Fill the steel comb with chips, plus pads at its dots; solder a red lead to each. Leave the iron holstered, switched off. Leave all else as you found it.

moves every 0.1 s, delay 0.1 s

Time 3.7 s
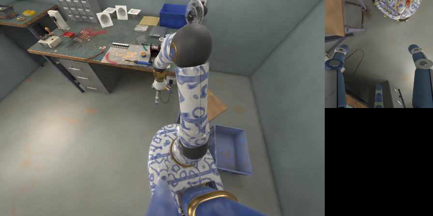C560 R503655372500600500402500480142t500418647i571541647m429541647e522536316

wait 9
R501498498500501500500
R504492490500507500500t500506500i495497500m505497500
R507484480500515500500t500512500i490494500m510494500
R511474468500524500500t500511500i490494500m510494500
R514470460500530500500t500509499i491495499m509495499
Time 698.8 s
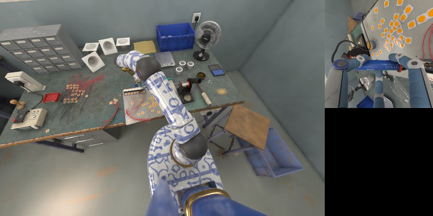C561 R481651381569572489447560559043t500464647i532516647m486509648e486574331

hold
hold
hold
hold
hold
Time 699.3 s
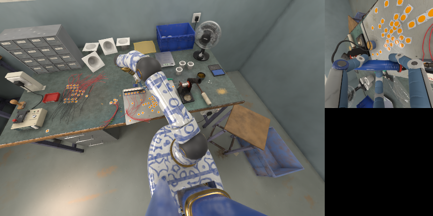C561 R481651381569572489447560559043t500464647i532516647m486509648e486574331

hold
hold
hold
hold
hold
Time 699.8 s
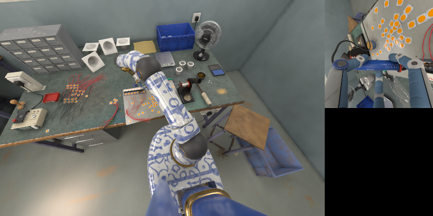C561 R481651381569572489447560559043t500464647i532516647m486509648e486574331

hold
hold
hold
R500497500
R501495500
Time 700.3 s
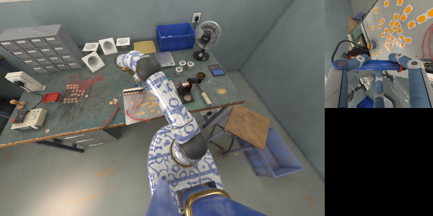C561 R481651381569572489447560559043t500464647i532516647m486509648e486574331

R505494501
R508496501
R506497501
hold
hold
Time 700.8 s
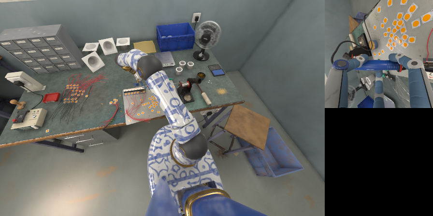C561 R483649381569571489447561559043t500464647i532516647m486509648e488572331

hold
hold
hold
hold
hold
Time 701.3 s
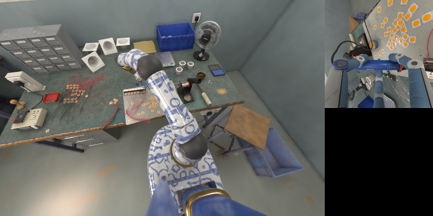C561 R483649381569571489447561559043t500464647i532516647m486509648e488572331

hold
R498502500
R496503500
hold
R499501499
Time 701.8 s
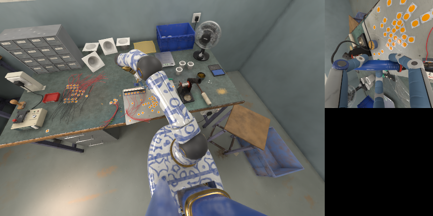C561 R483650381569571489447561559043t500464647i532516647m486509648e487573331

R500500499
hold
hold
hold
R500501500
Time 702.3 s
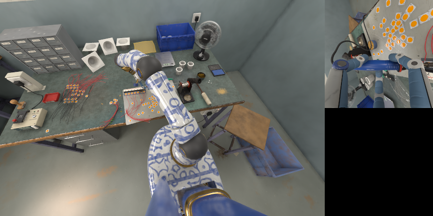C561 R482650381569571489447561559043t500464647i532516647m486509648e487573331

R499502500
R499502500
hold
hold
hold
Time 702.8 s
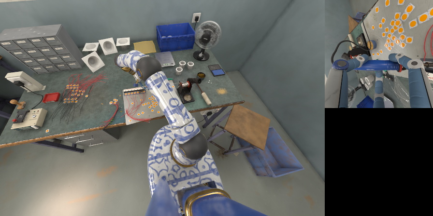C561 R482651381569571489447561559043t500464647i532516647m486509648e487574331

hold
hold
hold
R501499499
R502499499
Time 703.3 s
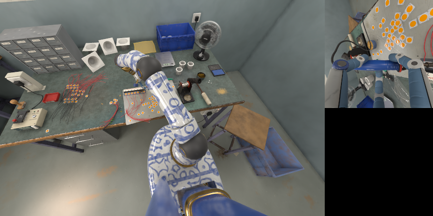C561 R482651381569571489447560559043t500464647i532516647m486509648e487574331

hold
R501500500
hold
hold
hold
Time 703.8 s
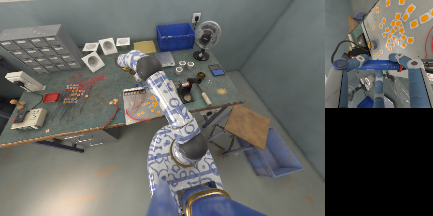C561 R482651381569571489447561559043t500464647i532516647m486509648e487573331

hold
hold
hold
hold
R500498500
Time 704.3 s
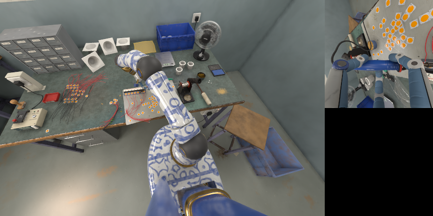C561 R482651381569571489447561559043t500464647i532516647m486509648e487573331

R501495501
R507495501
R513497502
R516499503
R515501503
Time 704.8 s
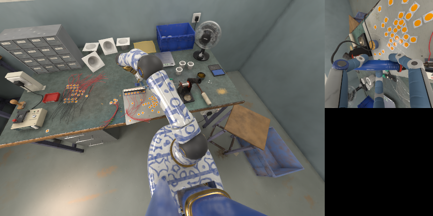C561 R485650381569571489447560559043t500464647i532516647m486509648e489571331

R509502501
hold
hold
R500499500
hold
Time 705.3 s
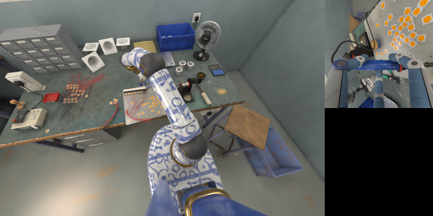C561 R489650382569571489447561559043t500464647i532516647m486509648e491570331

hold
R500500500
R500501500
hold
hold
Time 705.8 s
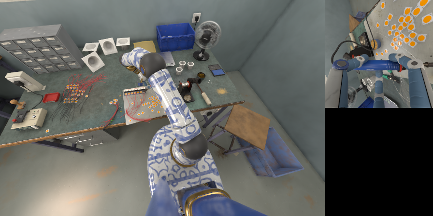C561 R489650382569571489447561559043t500464647i532516647m486509648e491570331

hold
R498500499
R497500499
R498500499
hold
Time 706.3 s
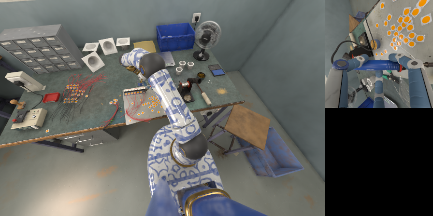C561 R488651382569571489447561559043t500464647i532516647m486509648e490571331

hold
hold
hold
R501501500
hold
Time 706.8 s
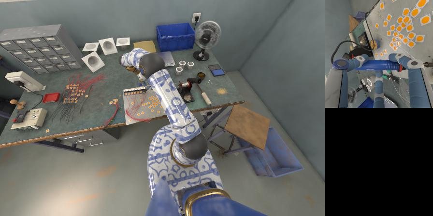C561 R488651382569571489447561559043t500464647i532516647m486509648e490571331

R501501500
hold
hold
hold
hold
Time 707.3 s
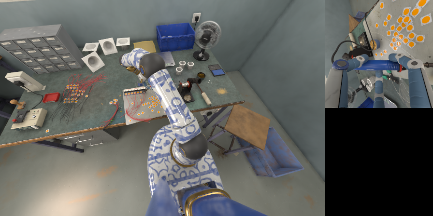C561 R489651382569571489447560559043t500464647i532516647m486509648e490571331

hold
hold
hold
hold
hold
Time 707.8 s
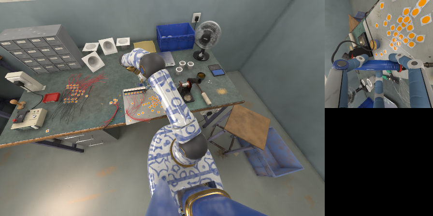C561 R489651382569571489447560559043t500464647i532516647m486509648e490571331

hold
hold
hold
hold
hold
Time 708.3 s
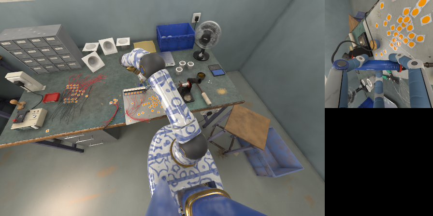C561 R489651382569571489447560559043t500464647i532516647m486509648e490571331

hold
hold
hold
hold
hold
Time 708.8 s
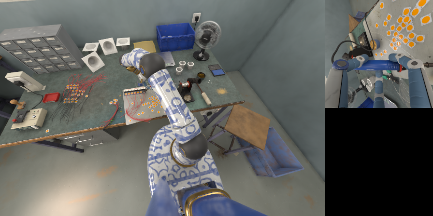C561 R489651382569571489447560559043t500464647i532516647m486509648e490571331

hold
hold
hold
hold
hold
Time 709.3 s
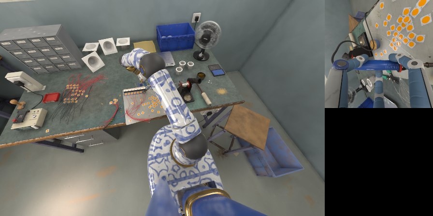C561 R489651382569571489447560559043t500464647i532516647m486509648e490571331

hold
hold
hold
hold
hold
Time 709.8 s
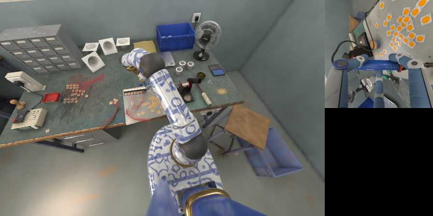C561 R489651382569571489447560559043t500464647i532516647m486509648e490571331

hold
hold
hold
hold
hold
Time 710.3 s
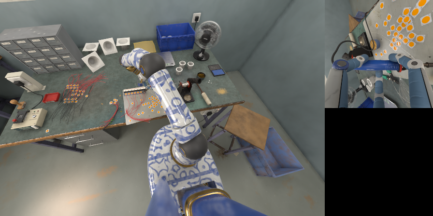C561 R489651382569571489447560559043t500464647i532516647m486509648e490571331

hold
hold
hold
hold
hold
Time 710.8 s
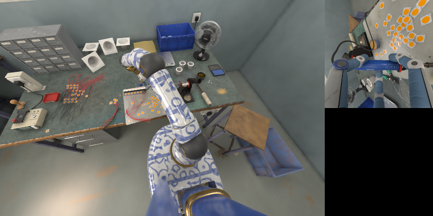C561 R489651382569571489447560559043t500464647i532516647m486509648e490571331

hold
hold
hold
hold
hold
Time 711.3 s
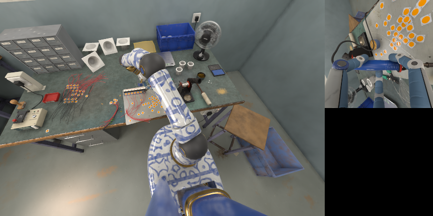C561 R489651382569571489447560559043t500464647i532516647m486509648e490571331

hold
hold
hold
hold
hold
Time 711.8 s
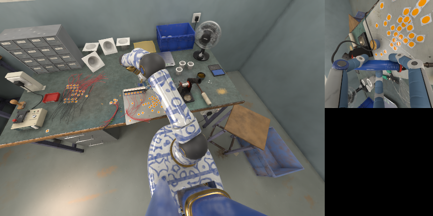C561 R489651382569571489447560559043t500464647i532516647m486509648e490571331

hold
hold
hold
hold
hold
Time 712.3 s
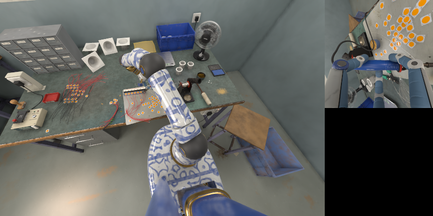C561 R489651382569571489447560559043t500464647i532516647m486509648e490571331

hold
hold
hold
hold
hold
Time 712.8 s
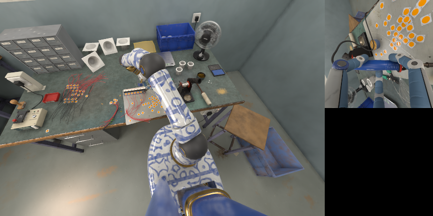C561 R489651382569571489447560559043t500464647i532516647m486509648e490571331

hold
hold
hold
hold
hold
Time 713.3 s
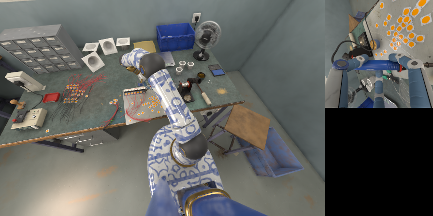C561 R489651382569571489447560559043t500464647i532516647m486509648e490571331

hold
hold
hold
hold
hold
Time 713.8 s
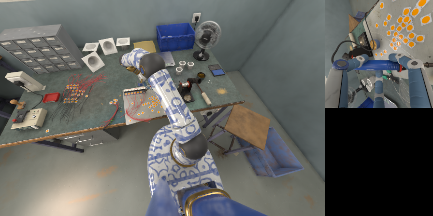C561 R489651382569571489447560559043t500464647i532516647m486509648e490571331

hold
hold
hold
hold
hold
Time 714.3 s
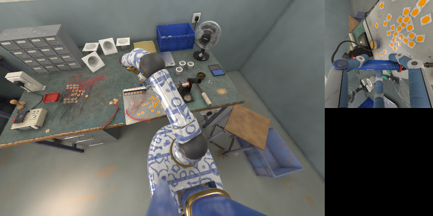C561 R489651382569571489447560559043t500464647i532516647m486509648e490571331

hold
hold
hold
hold
hold
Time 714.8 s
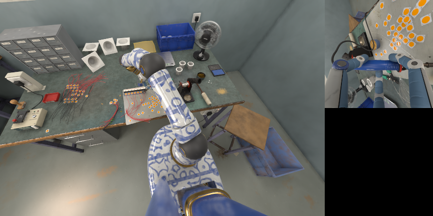C561 R489651382569571489447560559043t500464647i532516647m486509648e490571331

hold
hold
hold
hold
R499500500
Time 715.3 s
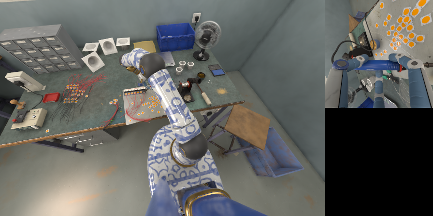C561 R489651382569571489447560559043t500464647i532516647m486509648e490571331

hold
hold
hold
hold
hold
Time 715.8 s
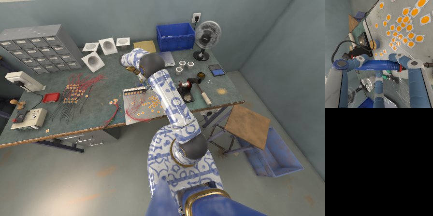C561 R488651382569572489447560559043t500464647i532516647m486509648e490571331

hold
hold
hold
hold
hold
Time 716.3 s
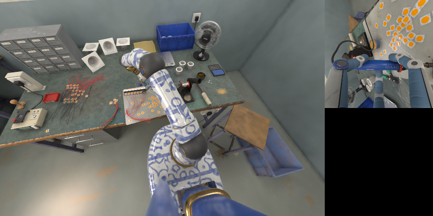C561 R488651382569572489447560559043t500464647i532516647m486509648e490571331

hold
hold
hold
hold
hold
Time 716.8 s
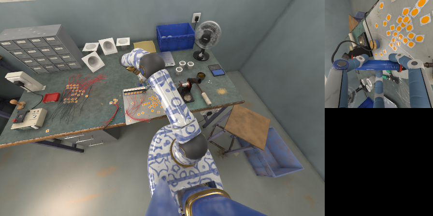C561 R488651382569572489447560559043t500464647i532516647m486509648e490571331

hold
hold
hold
hold
hold
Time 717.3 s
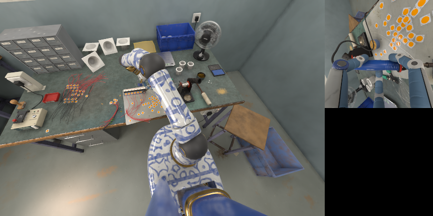C561 R488651382569572489447560559043t500464647i532516647m486509648e490571331

hold
hold
hold
hold
hold
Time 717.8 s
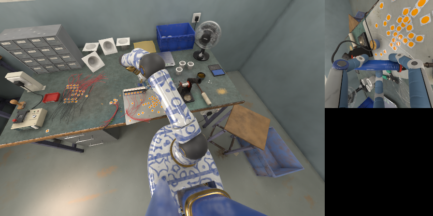C561 R488651382569572489447560559043t500464647i532516647m486509648e490571331

hold
hold
hold
hold
hold
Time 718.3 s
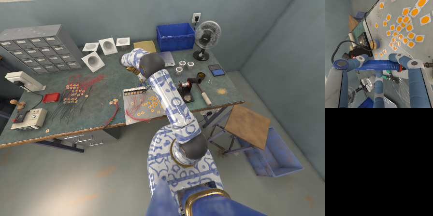C561 R488651382569572489447560559043t500464647i532516647m486509648e490571331

hold
hold
hold
hold
hold
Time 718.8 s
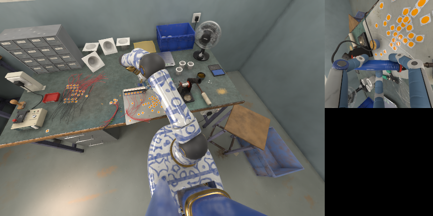C561 R488651382569572489447560559043t500464647i532516647m486509648e490571331

hold
hold
hold
hold
hold
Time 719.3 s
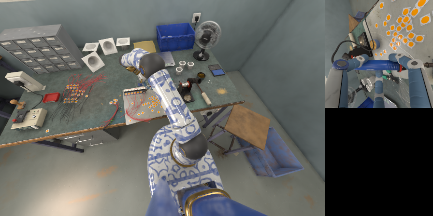C561 R488651382569572489447560559043t500464647i532516647m486509648e490571331

hold
hold
hold
hold
hold
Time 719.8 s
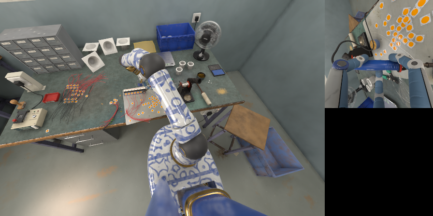C561 R488651382569572489447560559043t500464647i532516647m486509648e490571331

hold
hold
R500497499
R501495500
R504495500
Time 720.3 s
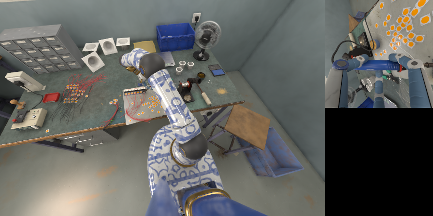C561 R488651382569571489447560559043t500464647i532516647m486509648e490571331

R507496501
R505497501
R502498501
hold
hold
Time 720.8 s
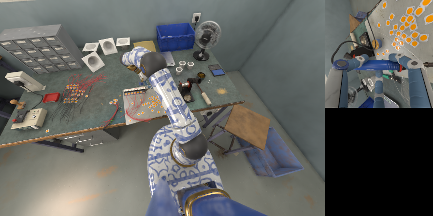C561 R490649382569571489447561559043t500464647i532516647m486509648e491569331

hold
hold
hold
hold
hold
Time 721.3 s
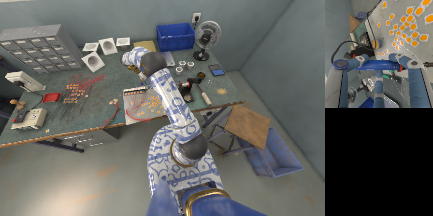C561 R490649382569571489447561559043t500464647i532516647m486509648e491569331

R508494493500504500500
R517489486500508501500e516483497
R528484478500512501500
R535483473500515500500
R539483470500516499500
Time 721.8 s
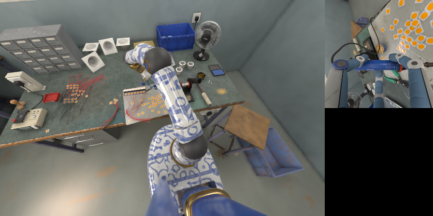C561 R495647378568572485451560563043t500464647i532516647m486509648e497563329

R540484469499516499500
R541487468499517500500
R541490468499518500500
R541495467499519499500
R540498466499521499500
